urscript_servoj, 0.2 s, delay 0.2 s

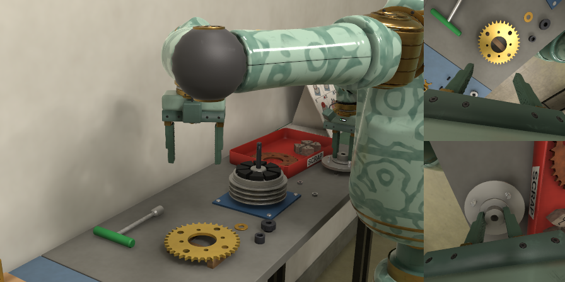R joints 48 73 -78 130 84 -88 -5, 293 -309 884, 0 0 -100, 100 0 0, 33. L joints 101 71 -99 128 123 -104 29, 360 305 1052, 0 0 -100, -87 -50 0, 75. Torso joints 389. Base. Camera -196 1081 1402, 53 -79 -32, -83 -56 0
servoj([0.8406, 1.2784, -1.3658, 2.2642, 1.4647, -1.5283, -0.0805]) # right
rq_move(177) # right
servoj([1.7640, 1.2430, -1.7306, 2.2312, 2.1391, -1.8210, 0.5068]) # left
rq_move(80) # left
set_torso([0.389])
set_base([0.000, 0.000, 0.0000])

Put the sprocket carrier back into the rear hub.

servoj([0.8808, 1.2948, -1.3470, 2.3099, 1.5306, -1.5886, -0.0458]) # right
rq_move(255) # right
servoj([1.7637, 1.2449, -1.7304, 2.2316, 2.1388, -1.8206, 0.5052]) # left
